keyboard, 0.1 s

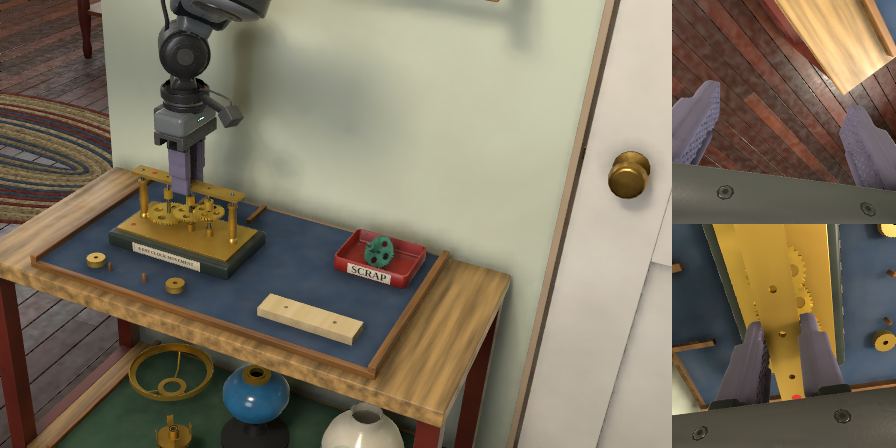R -188 598 1154, 0 100 0, -40 0 -92, 26. L -516 506 1271, 14 99 -7, 30 -11 -95, 94. Base. Camera 723, 3 50 87, 100 -6 0

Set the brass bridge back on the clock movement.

R> f2 x26
